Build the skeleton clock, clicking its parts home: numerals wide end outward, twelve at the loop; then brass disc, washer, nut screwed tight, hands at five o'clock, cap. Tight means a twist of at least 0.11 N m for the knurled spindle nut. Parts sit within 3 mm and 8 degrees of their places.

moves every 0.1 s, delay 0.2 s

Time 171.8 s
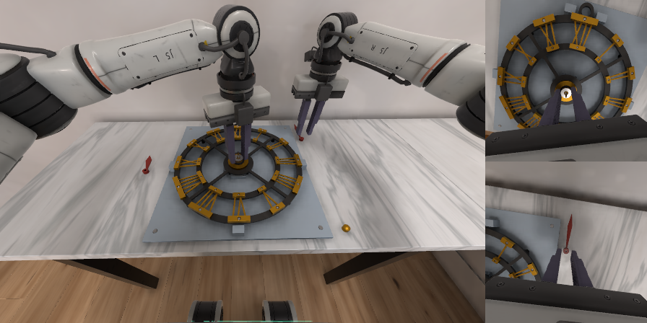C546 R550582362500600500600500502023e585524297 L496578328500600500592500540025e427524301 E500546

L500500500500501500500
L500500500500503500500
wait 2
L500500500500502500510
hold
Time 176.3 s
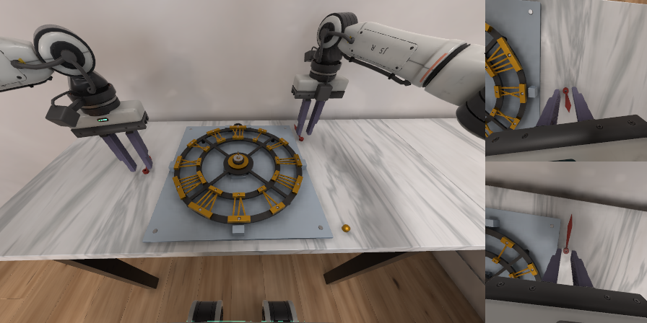C546 R550582362500600500600500502023e585524297 L430585325500600500403500476030e378521271 E500546

L500507500
hold
hold
L500500500
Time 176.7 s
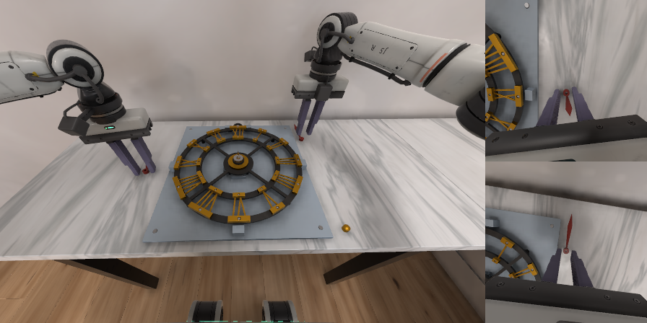C546 R550582362500600500600500502023e585524297 L430588326500600500403500476030e378522271 E500546

hold
L500500500500500500470
hold
hold
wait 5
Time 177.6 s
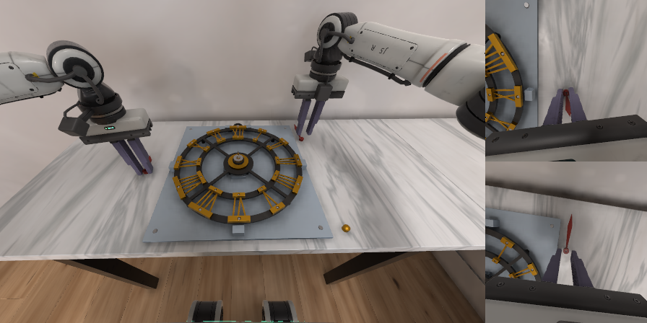C546 R550582362500600500600500502023e585524297 L430588326500600500403500476015e378522271 E500546

L500495500500501500500
L502487500500503500500
L508471500500509500500
L515457501500518500500
L523453501500528500500e517478511
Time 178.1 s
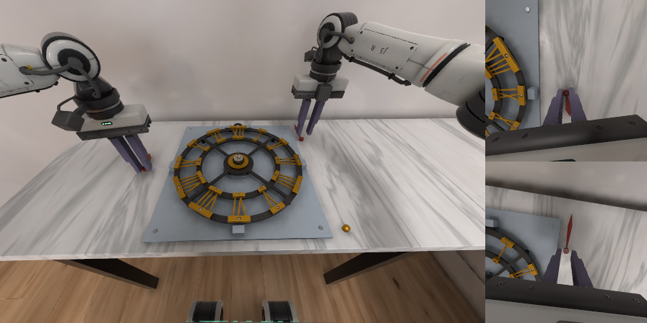C546 R550582362500600500600500502023e585524297 L431584325500600500402500479015e378522271 E500546

L529459501499536500500
L532474501499540500500
L533489501500540500500
L533497502500540500500
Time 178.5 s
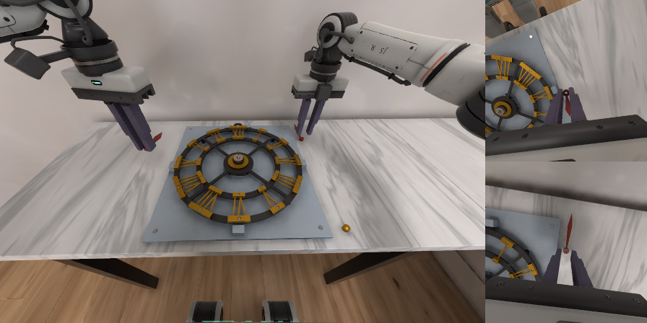C546 R550582362500600500600500502023e585524297 L443564326500600500406500533015e387512278 E500546

L533499502500541500500
L533501502500541499500
L532501501500541499500e521499514
L532500501500541499500e523498513
